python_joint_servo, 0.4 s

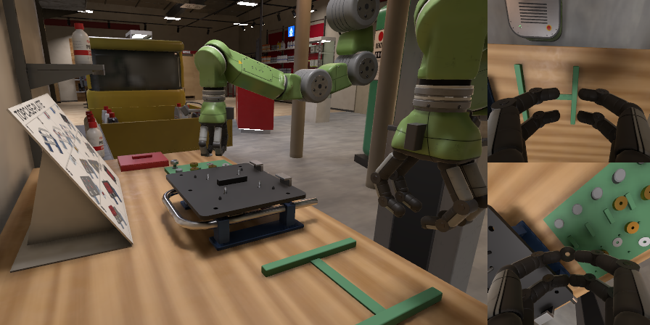R joints 3 -11 72 48 126 140 -112, 516 -224 87, 1 -1 -100, -58 -82 0, 16, tips 18 -17 131, 18 15 131, -18 7 127, -18 -7 127. L joints 18 -29 82 61 65 -154 -42, 432 310 113, 0 0 -100, -1 100 0, 24, tips 18 20 131, 18 -20 131, -18 -20 131, -18 20 130. Torso joints 762. Base. Camera 818 536 302, -44 -85 -28, -89 46 0
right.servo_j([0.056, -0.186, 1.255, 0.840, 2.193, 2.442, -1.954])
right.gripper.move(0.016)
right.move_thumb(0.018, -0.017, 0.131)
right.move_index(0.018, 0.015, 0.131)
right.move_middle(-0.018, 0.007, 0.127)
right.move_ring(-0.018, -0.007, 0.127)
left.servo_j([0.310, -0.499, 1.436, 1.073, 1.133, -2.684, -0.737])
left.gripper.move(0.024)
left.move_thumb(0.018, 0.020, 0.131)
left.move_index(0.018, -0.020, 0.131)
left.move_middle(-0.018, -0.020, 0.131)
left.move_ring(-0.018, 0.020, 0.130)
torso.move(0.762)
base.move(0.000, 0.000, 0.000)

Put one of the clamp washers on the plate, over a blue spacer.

right.servo_j([-0.182, 0.036, 1.064, 0.833, 2.148, 2.506, -1.409])
right.gripper.move(0.001)
right.move_thumb(0.018, -0.014, 0.129)
right.move_index(0.018, 0.011, 0.130)
right.move_middle(-0.018, 0.012, 0.130)
right.move_ring(-0.018, -0.011, 0.130)
left.servo_j([0.311, -0.500, 1.437, 1.074, 1.133, -2.684, -0.737])
left.move_thumb(0.018, 0.021, 0.130)
left.move_middle(-0.018, -0.021, 0.130)
left.move_ring(-0.018, 0.021, 0.130)
